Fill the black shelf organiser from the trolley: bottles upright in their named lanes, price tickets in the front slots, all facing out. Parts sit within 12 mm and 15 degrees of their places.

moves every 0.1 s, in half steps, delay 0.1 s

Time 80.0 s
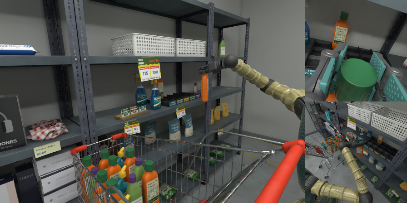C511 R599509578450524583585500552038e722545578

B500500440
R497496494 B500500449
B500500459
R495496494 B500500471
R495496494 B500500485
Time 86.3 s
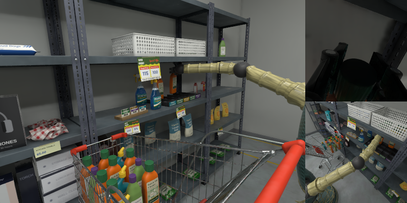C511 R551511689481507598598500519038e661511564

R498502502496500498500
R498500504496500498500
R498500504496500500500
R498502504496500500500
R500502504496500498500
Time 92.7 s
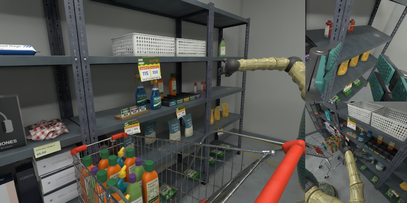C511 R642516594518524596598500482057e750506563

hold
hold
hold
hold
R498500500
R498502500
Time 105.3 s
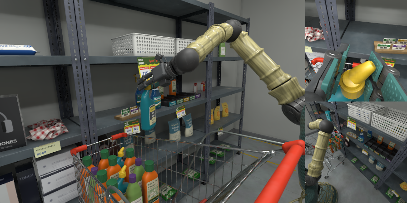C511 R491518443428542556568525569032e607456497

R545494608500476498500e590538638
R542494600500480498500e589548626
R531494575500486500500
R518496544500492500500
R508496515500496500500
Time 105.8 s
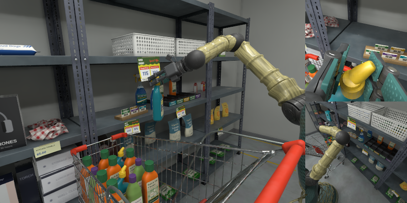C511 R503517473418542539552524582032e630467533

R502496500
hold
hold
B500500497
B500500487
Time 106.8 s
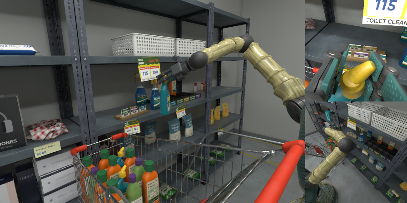C511 R514517497423542548561524576032e650468542

B500500429
R504496498 B500500428
B500500431
B500500436
R500496496 B500500443
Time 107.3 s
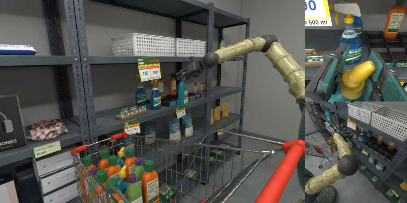C511 R552517545440542568580524555032e692469549

B500500453
R497496494 B500500466
B500500480
R495498494
R495498494
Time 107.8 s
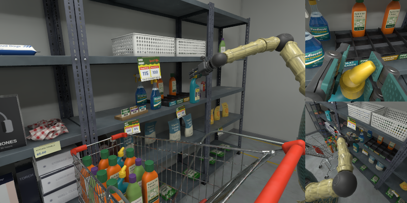C511 R573517562450542576586524544032e716468547

hold
R500496498
hold
hold
R489496507502500502500
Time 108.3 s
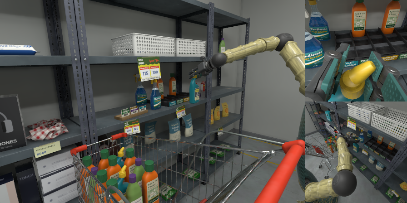C511 R573517562450542576587524544032e716468547

R476496522506500503500
R454498545511500507500
R436498562517500510500
R423500574521500514500e433518515
R419500578524500516500e427526519
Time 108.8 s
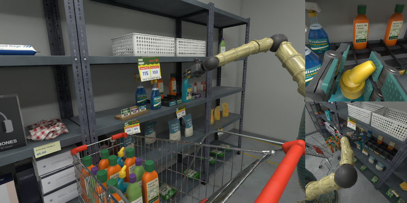C511 R561517574448531580585525546032e707469548

R419500580517500512500e427526515
R419498580511500507500
R417496576506498503500
R417494576
R419494578
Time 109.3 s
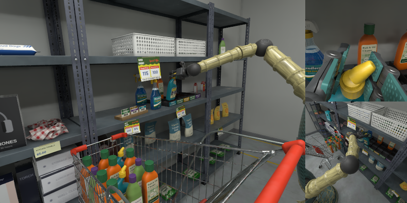C511 R538517596446518582583527548032e687475551

R419496580
R421496578
R425494574
R434492563e429538497
R445494554
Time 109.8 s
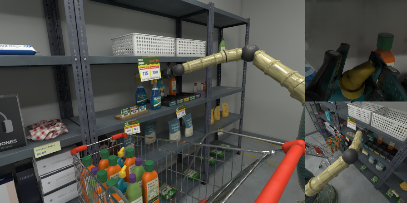C511 R516517619446519582583527548032e665483549

R450494549
R454492543
R463494534
R474494523
R489492511502500502500
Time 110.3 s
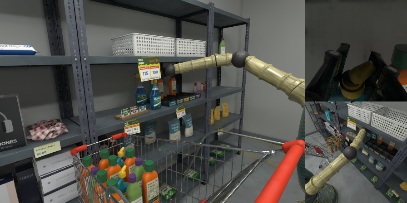C511 R503518631446518582583527548032e649492547

hold
hold
hold
R500496498
hold
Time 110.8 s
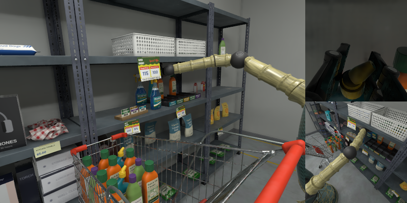C511 R502517632446518582583527549032e647494547

R500500500
R502502504500500500500
R502504504498500498500
R500502504498500498500
R498502504498500498500
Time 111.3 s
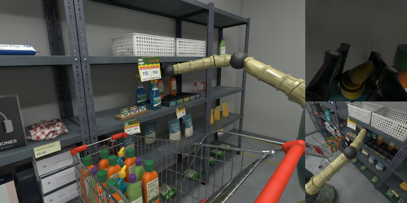C511 R502519633446520582584526548032e646494547

R496502504498500498500
R496504504496500498500
R496504504496500498500
R496504504496500498500
R496504502498500498500
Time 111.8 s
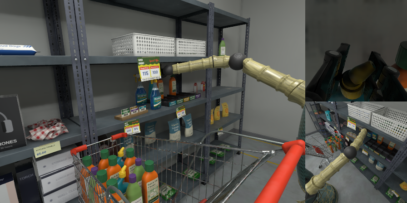C511 R501521635447524581584526547032e644496547

R496502502498500498500
R496500502496500498500
R496500502496500498500
R496502504498500498500
R496504504498500496500
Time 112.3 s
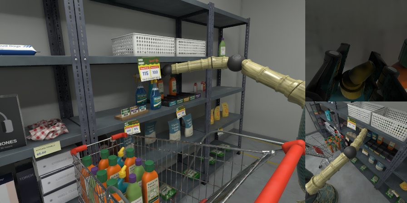C511 R500523637447528580585526546032e642498546

R496504502496500496500
R496504502496500498500
R496502504498500498500
R498502504498500498500
R498504504496500498500
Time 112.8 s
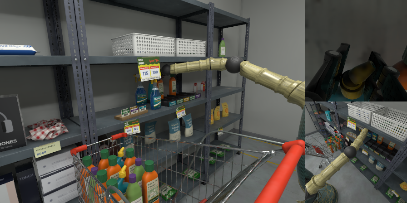C511 R498525639448532579585525545032e639501546

R498504504496500498500
R496504502496500498500
R496504502496500498500
R496502502498500498500
R498504502498500496500
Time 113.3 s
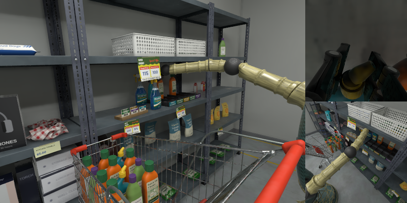C511 R497528641449536578586525544032e636504546

R498504502
R498500500498500500500
R502494498500500500500
R502494496
hold
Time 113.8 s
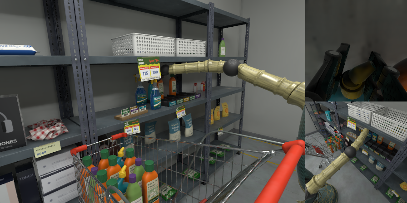C511 R497529642450539577586525544032e635506546

hold
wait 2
R502498498500500500522
hold
hold
R500500498
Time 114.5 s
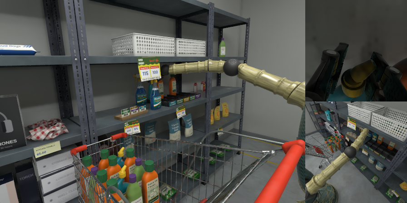C511 R497528642450538577586525544046e635506546

R500500498
R507500485502500502500
R519498470504500504500
R539496448509500507500
R558496430511500509500e584430514
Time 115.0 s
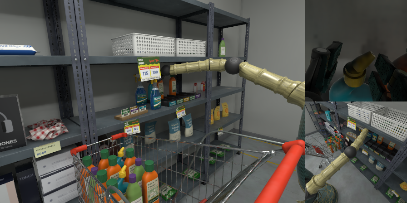C511 R498529639449537578586525544054e639501546

R573498421511500507500e594438519
R581498420509500505500e596446519
R584500417504500504500e594452513
R584500414e589458509
R584500414e583462506
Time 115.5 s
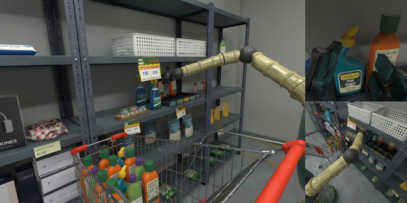C511 R519528617447525581584527547054e664485550

R584500416500502498500e579466502
R584502416e576472501
R584500416e574474499
R584496416498506498500e564472492
R584492416500514498500e544468482
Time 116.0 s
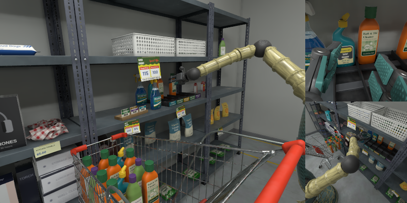C511 R543528593447525581584527547054e687476551

R584488416500528498500e517460468
R584484417500538500500
R581482420502540500500
R575484426502538498500
R555490446500528498500e485472469
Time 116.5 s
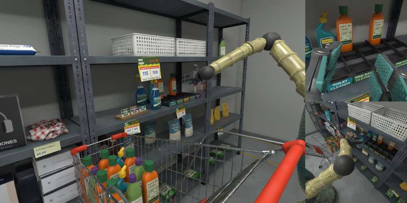C511 R566525571468524592593527526054e693465543

R533498469500516498500
R515500489
R504500496
R500500498500502500500
hold
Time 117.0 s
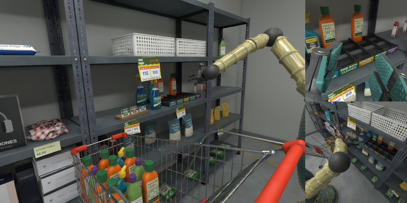C511 R575524563480524595596526513054e692460538

R500500500 B500500501
B500500508
B500500522
R496500496 B500500537
R494500497 B500500549
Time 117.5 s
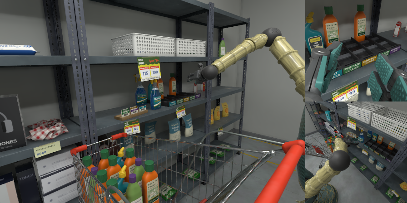C511 R570524559478524595595527516054e687461538

R496498496 B500500559
R498498496 B500500566
B500500569
B500500569
B500500564
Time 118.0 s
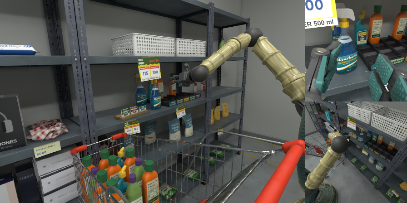C511 R535524526457524587589526537054e654460532

B500500556
B500500546
B500500533
R502500502 B500500517
R504500504
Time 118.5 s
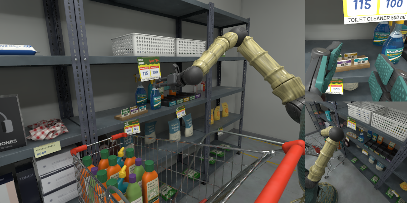C511 R512524492441524577580526553054e627460521

R505498506
hold
R500500498
hold
hold
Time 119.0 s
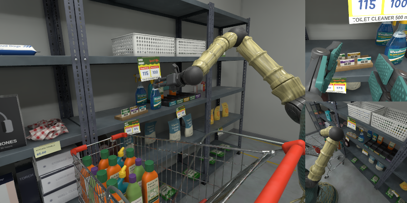C511 R512524491440524576580526554054e627460521

R496506484500502498500
R493514465502506496500
R484524435503510494500
R477534410503512492500e417498412
R474542396503514490500e406508397
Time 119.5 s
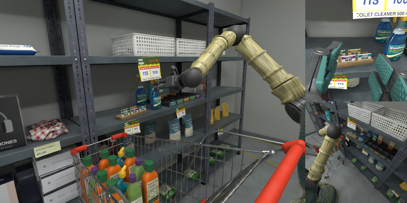C511 R510527484444525579583524551054e619459513

R472544392503516488500e407514388
R473544390503516488500e411522386
R475544388503516490500e415530388
R473544390503516490500e421538389
R473548392501516488503e427546392
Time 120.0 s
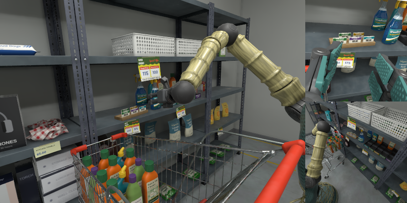C511 R503539454460527587592513538054e594464483

R474554394501514488500e432554396
R476560400501514490500e440554395
R481572411499512492500e457544386
R485584425499508492500e466546395
R493598444499504494500e478540396
